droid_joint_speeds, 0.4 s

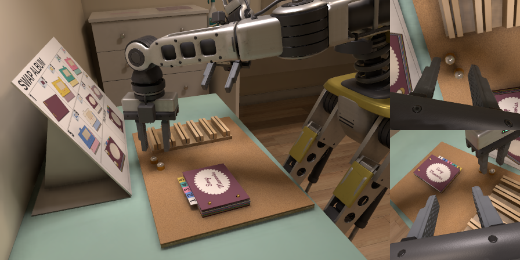R joints 128 11 -146 129 -8 -37 -38, 421 21 166, 55 61 -57, 74 -67 0, 48. L joints 82 2 -93 39 -93 81 104, 584 56 58, 0 0 -100, -92 39 0, 40. Torso joints 382. Base. Camera 651 676 404, -23 -86 -45, -96 28 -5

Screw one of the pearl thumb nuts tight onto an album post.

[0.00, 0.00, 0.00, 0.00, 0.00, 0.00, 0.00, 0.56, -0.11, -0.07, -0.02, -0.16, -0.03, -0.10, -0.08, 0.63, 0.000, 0.000, 0.000, 0.000]
